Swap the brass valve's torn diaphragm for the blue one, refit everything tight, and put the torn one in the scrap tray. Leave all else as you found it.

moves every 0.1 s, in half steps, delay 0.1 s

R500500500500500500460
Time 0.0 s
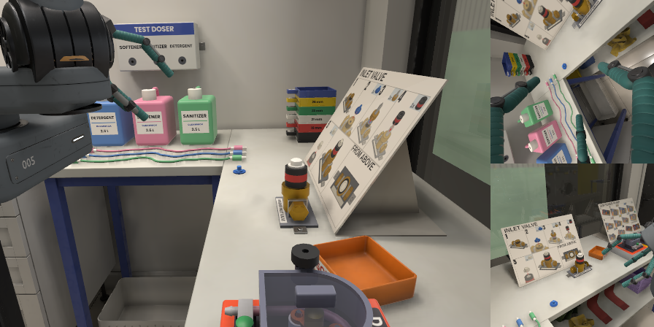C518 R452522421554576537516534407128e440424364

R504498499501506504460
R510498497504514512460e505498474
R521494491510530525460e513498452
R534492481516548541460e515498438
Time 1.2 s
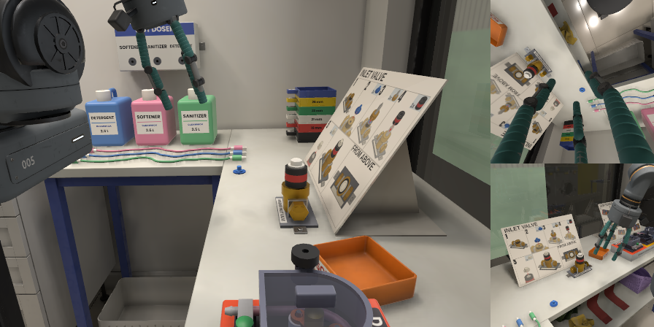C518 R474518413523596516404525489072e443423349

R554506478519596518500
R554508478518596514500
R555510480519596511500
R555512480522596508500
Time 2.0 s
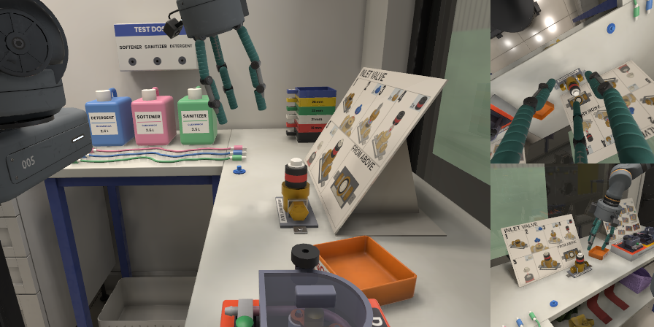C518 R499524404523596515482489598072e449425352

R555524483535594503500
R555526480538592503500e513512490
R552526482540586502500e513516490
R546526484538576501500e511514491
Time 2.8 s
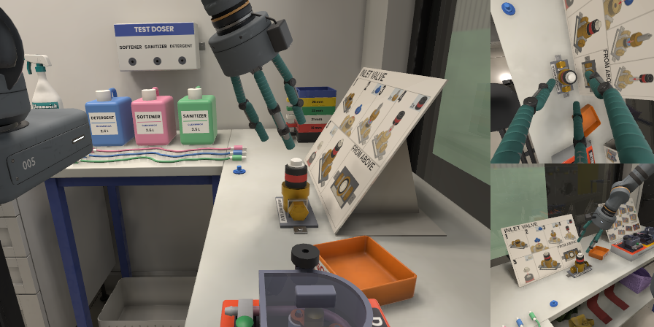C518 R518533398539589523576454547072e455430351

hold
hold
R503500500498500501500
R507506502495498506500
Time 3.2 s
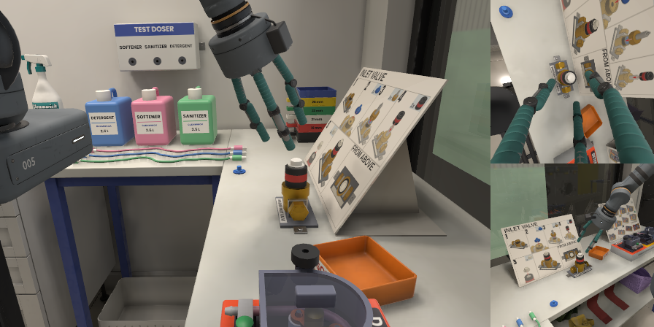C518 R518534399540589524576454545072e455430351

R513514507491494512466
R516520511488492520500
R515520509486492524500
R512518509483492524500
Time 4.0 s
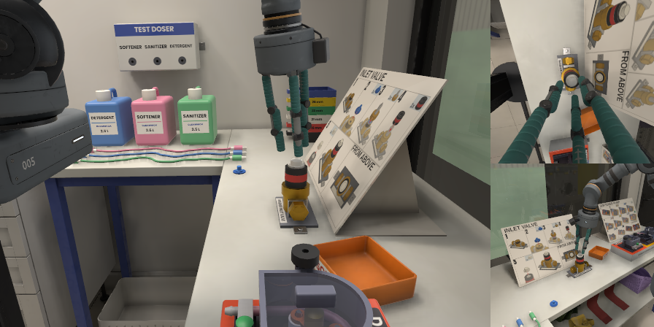C518 R523541402509599508579488561038e474437365

R505522504487494515500
R504526502493496508500
R501528502498500501462
R500516500499500498500
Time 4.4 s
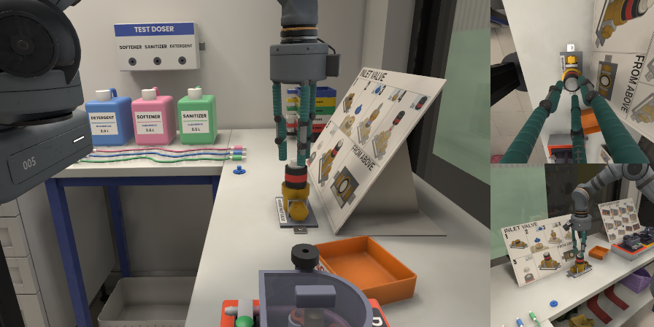C518 R524546403500600500577500564038e483443372

hold
hold
hold
hold
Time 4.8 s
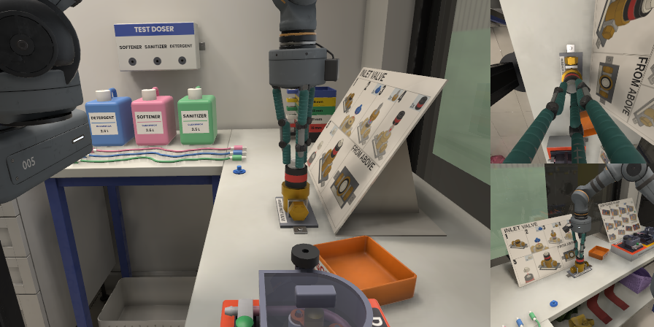C518 R524547404500600500577500564021e483444373

R499476496
R499458496
R499466496
R500488500
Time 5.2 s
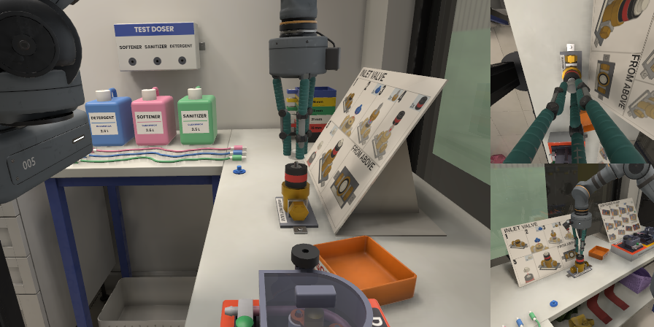C518 R524542403500600500577500564021e482442372

hold
hold
R496478501
R490464503500498500500
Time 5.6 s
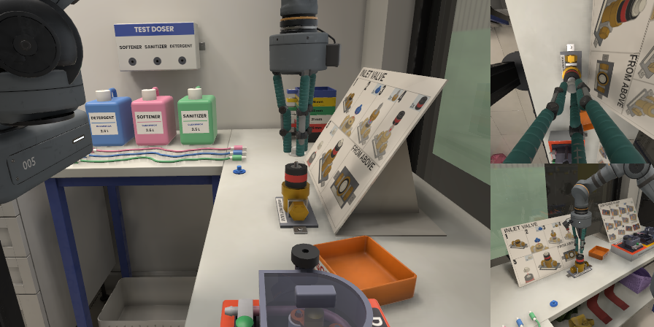C518 R524541403500600500577500564021e481442372

R475488514500494500500
R457526526500490500500
R448560531500488500500
R445578530501488502500
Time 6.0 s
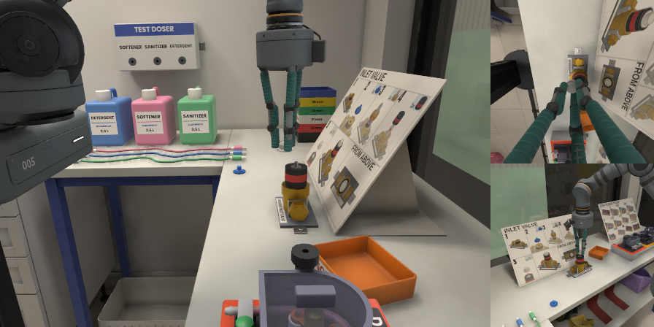C518 R517541407501600500573500568021e478439373

R449588529501490502500
R454590526503490500500
R462588522503490500500e505540529
R469578516e508546527
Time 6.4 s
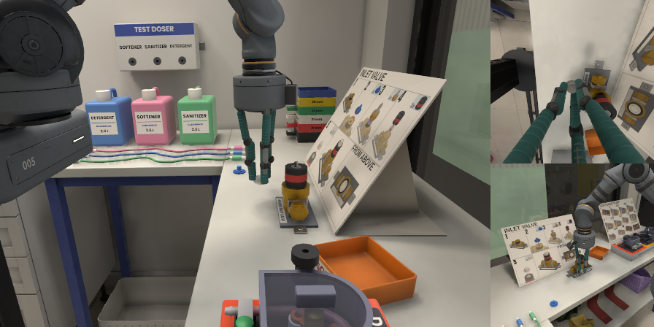C518 R506561412500600500568500574021e478445380

R483556508500496500500
R495534504
R500518503
R500504500
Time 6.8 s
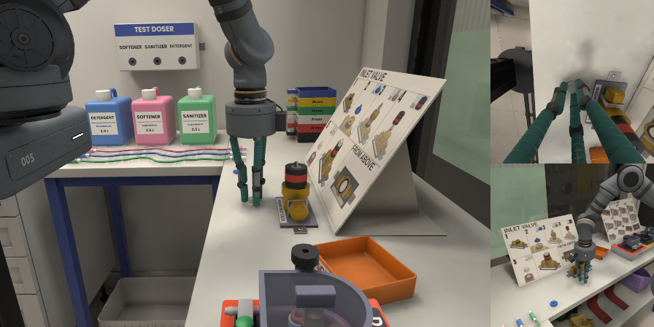C518 R503571414500600499566501575021e480452385

hold
hold
R500500500500500500517
hold
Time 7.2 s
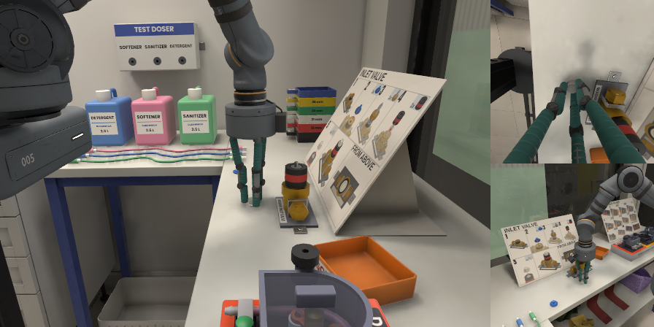C518 R503572414500600500566500575021e480453385

hold
hold
hold
hold
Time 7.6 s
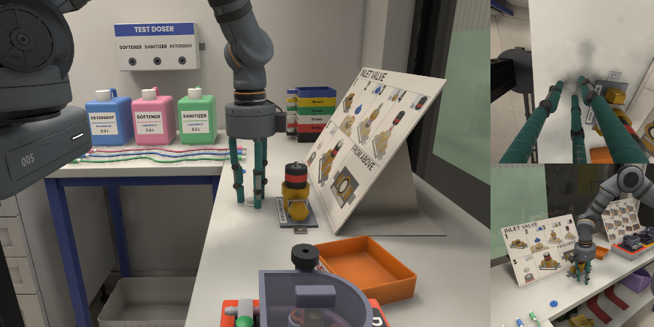C518 R503572414500600500566500575038e480453385

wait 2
R503476500
R506448498503502498500
R518426491511506491500
R531414481516510485524
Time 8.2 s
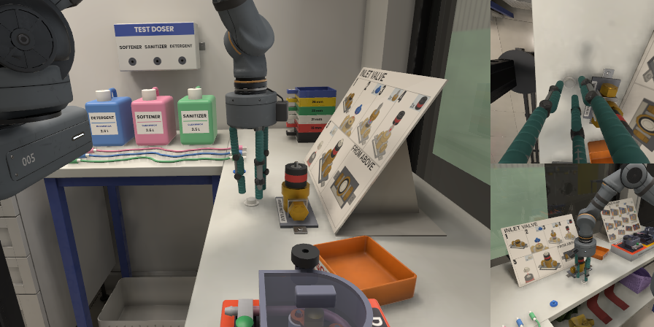C518 R504565414502600502567497575038e478449383

R542410475520512480500
R546412474523512477500
R551418471523514477500
R552430469522514476500
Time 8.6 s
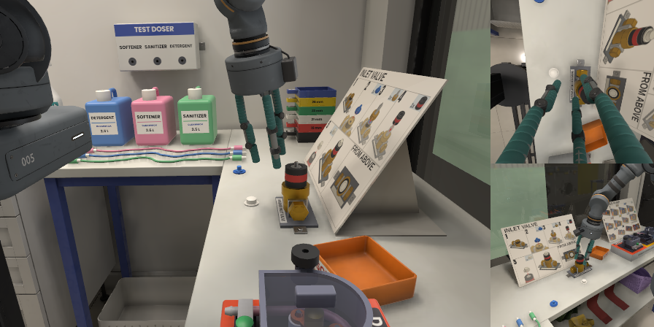C518 R514545409518597517571475566054e469437366

R549466475519512475500
R538504483517510479500
R521542491510506487500
R508562497
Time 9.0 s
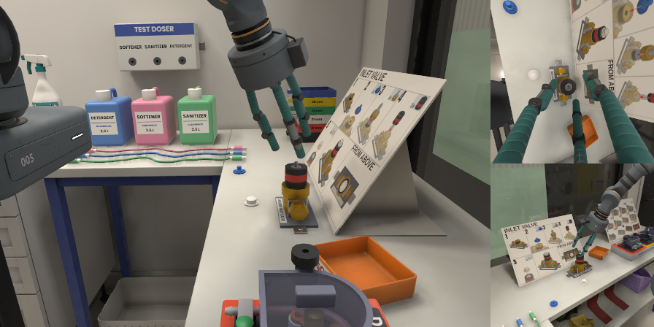C518 R523540404536589528570455555062e464434356

R500560500502500499500e523536513
R500546500500500500460e512532506
R499524498500500500460e506520501
R500506500500498500460e500506500
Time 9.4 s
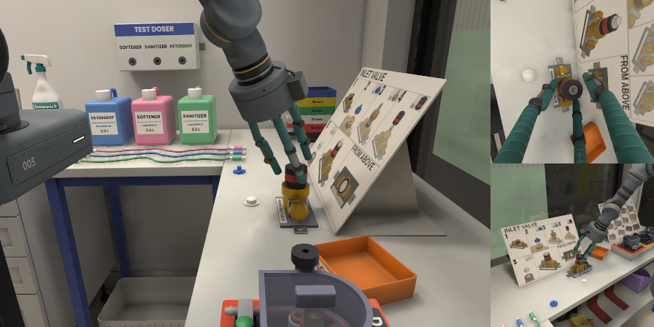C518 R524552403537589528570454554059e468441359

R498500501500498500460
R498500501500500500460
R498500504500500500490
R498500504500500500490
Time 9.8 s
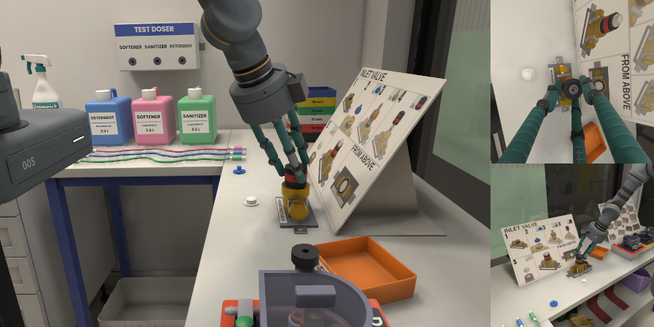C518 R524552403537589528570454554044e468441358

R498500504500500500490
hold
hold
R498476504
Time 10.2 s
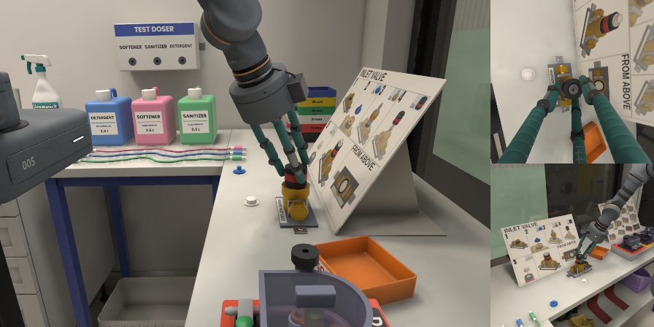C518 R524552403537589528570454554043e468442358

R498450504
R498434504
R499434511500498500500
R499458538500492500500
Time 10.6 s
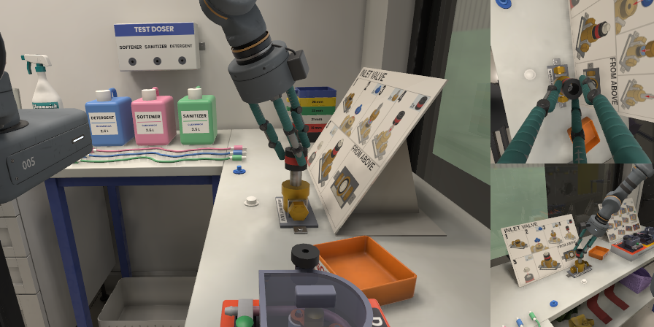C518 R524544403537589528570454554043e464437356

R499488564500488500500
R499518587500484500500
R499536597502482499500
R499550597502482499500
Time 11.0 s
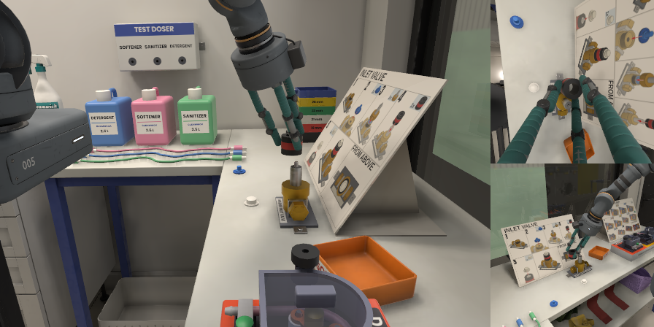C518 R523540416534589531565454560043e465437361

R498556592502484499500
R497562591502486499500
R496564586502488499500
R498566572502488499500
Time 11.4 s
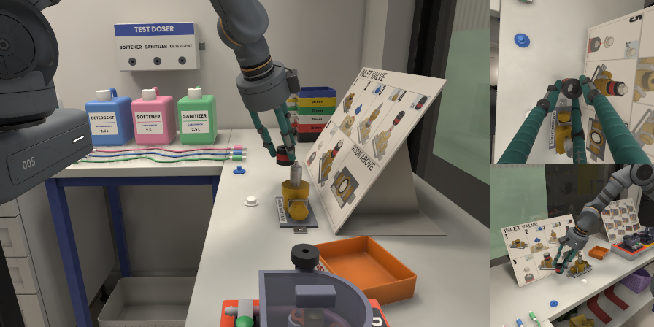C518 R522554439529589535557454568043e473447377

R499564557502490499500
R499550534
R499532511
R500514500
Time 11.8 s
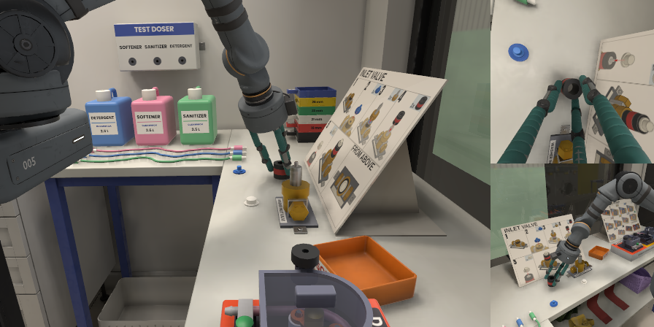C518 R522567449528589537553454571043e478457389

R500504497
hold
hold
R500502500500500500519
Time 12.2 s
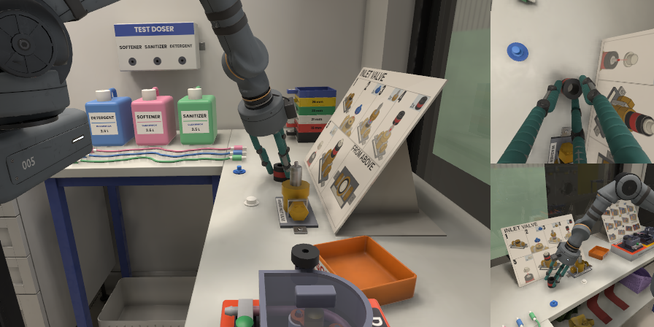C518 R522568449528589537553454571043e478459389

hold
hold
hold
hold
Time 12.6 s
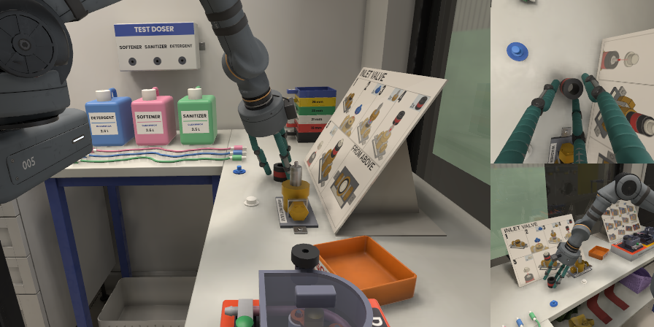C518 R522568449528589537553454571060e478459389

hold
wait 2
R502476499
R502450496
R501442482497506502500
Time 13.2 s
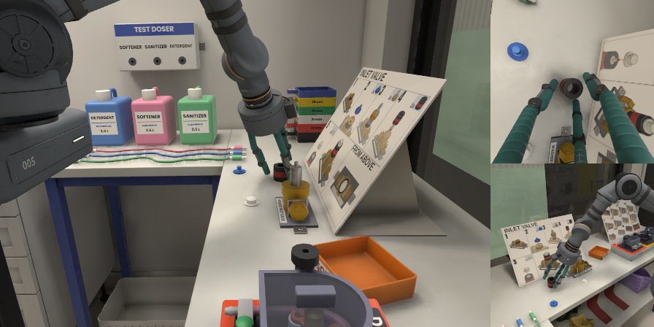C518 R522566449528588537553453571062e478457389

R500446467496510508500
R503454455493516513500
R504458444491522517508
R503462439489526519500
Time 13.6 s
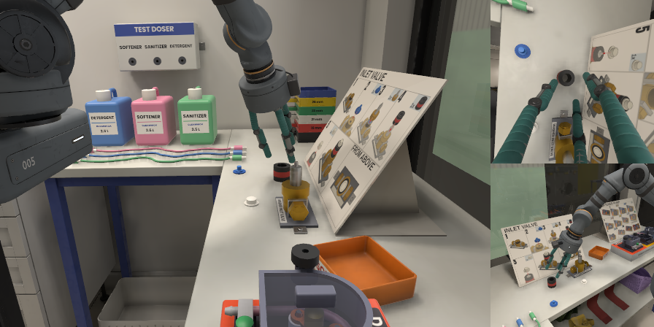C518 R522554443526591533560458568062e476448383

R504464436489528519500
R504468436488528520500
R504472434488528520500
R503478432488528517500
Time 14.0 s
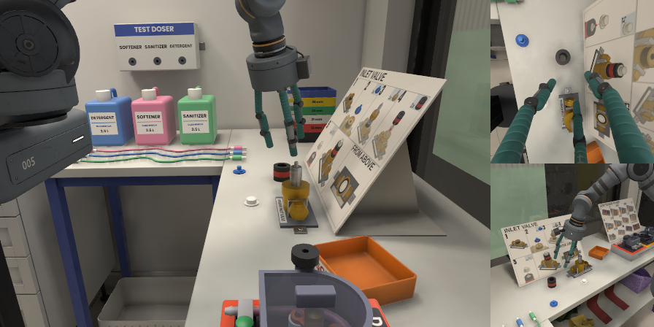C518 R523546431519595523575471559070e476442378

R502484428488530517500
R502494428485530517500e514506482
R503508429485530517500e520512487
R503530439488528514500
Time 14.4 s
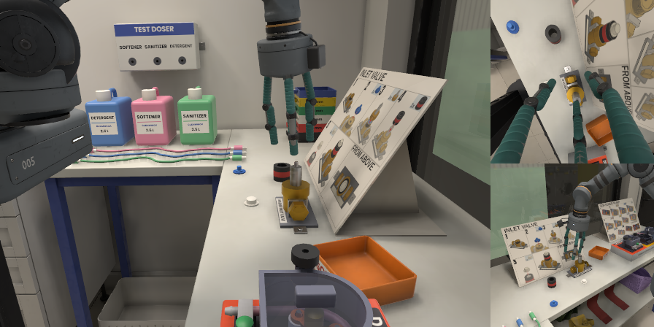C518 R524542414508599509591488541070e478441373

R501550456489522511500
R502562476492514509500
R499566493
R499558498
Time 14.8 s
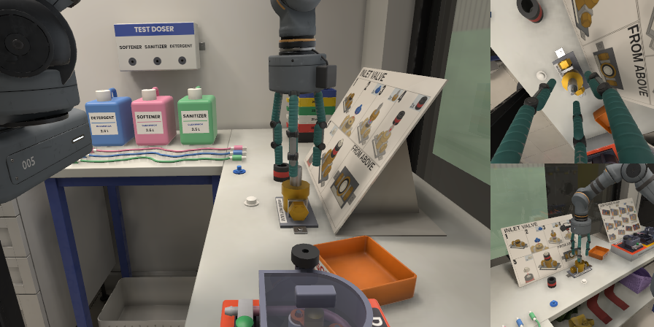C518 R524550404501600501597499526070e485446374

R499544498499500498460
R500524500499500498460
R500508500500498500460
R500498500502498499460
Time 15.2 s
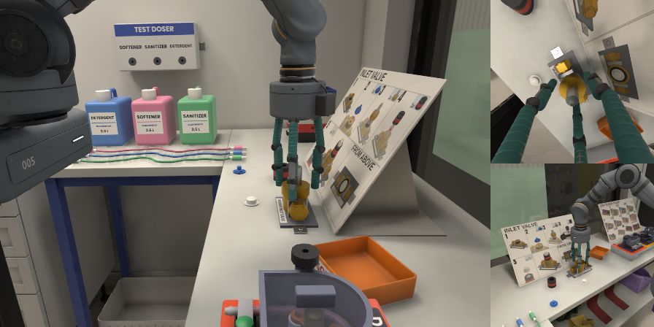C518 R524561404500600500597500524067e488451376

R500498500502500499460
R500498500500500500460
R501498502500500500490
R501498502500494500490
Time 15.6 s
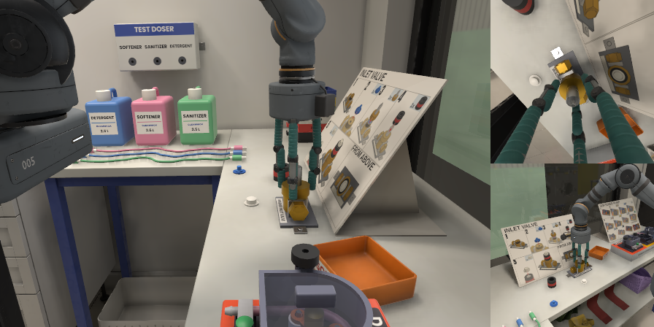C518 R524561404500600500597500525054e487451376

R501498502500458500490
R501498502500416500500
R501498502498398501500
R501498502498396501500
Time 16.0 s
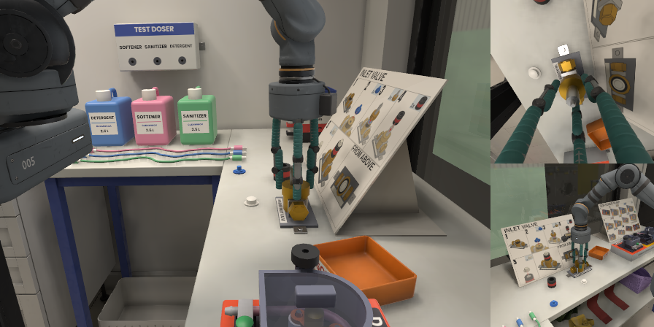C518 R524561404500600500585500553054e487451376

R501498502498396501500
R501498502498396501500
R501498502498396501500
R501498502497398500500
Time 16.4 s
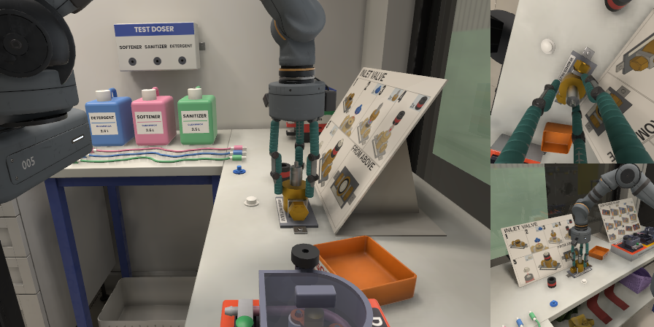C518 R524561404500600501532499595054e487450375

R501498502496398501500
R501498502496396501500e498506501
R501498502497396500500
R501498502497398500500
